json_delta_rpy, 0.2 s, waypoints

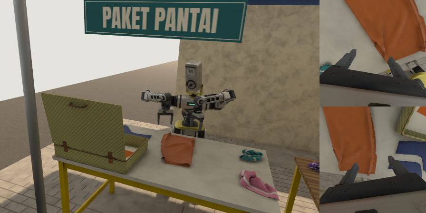R 466 -227 210, -11 0 -99, 21 -98 -2, 87. L 452 10 193, 0 0 -100, -81 -59 0, 92. Base. Camera 2071 -151 808, -96 -7 -28, -9 99 6

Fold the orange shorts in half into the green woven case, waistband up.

{"right": {"position": {"x": -0.7, "y": 4.0, "z": -9.0}, "rotation": {"roll": 0.5, "pitch": -0.5, "yaw": 8.5}, "grip": 0.76}, "left": {"position": {"x": 8.8, "y": -4.8, "z": -7.0}, "rotation": {"roll": 0.0, "pitch": 0.0, "yaw": -5.5}, "grip": 0.81}}
